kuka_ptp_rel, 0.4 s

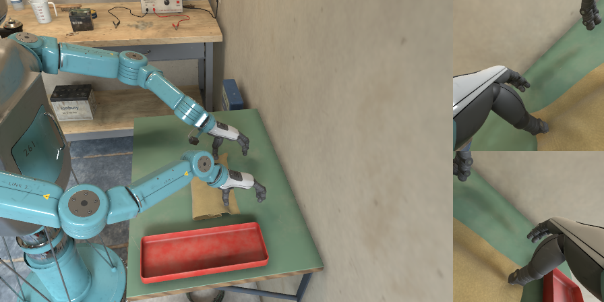R joints 76 10 -75 54 36 -52 48, 695 -63 31, 15 2 -99, 98 12 15, 83, tips 15 -2 124, 21 95 125, 4 96 125. L joints 77 22 -82 73 31 -63 69, 665 134 31, 14 1 -99, -98 -12 -15, 82, tips 15 2 124, 21 -95 125, 4 -95 125. Torso joints 333. Base. Camera 606 -689 788, 4 74 -67, 100 -3 3

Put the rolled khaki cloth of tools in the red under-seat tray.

R: PTP_REL {A1 1.81, A2 3.44, A3 1.49, A4 8.44, A5 2.73, A6 -7.94, A7 -0.02}
R: GRIP(82.9)
L: PTP_REL {A1 2.14, A2 2.48, A3 1.79, A4 6.76, A5 3.63, A6 -6.48, A7 -1.11}
L: GRIP(81.8)
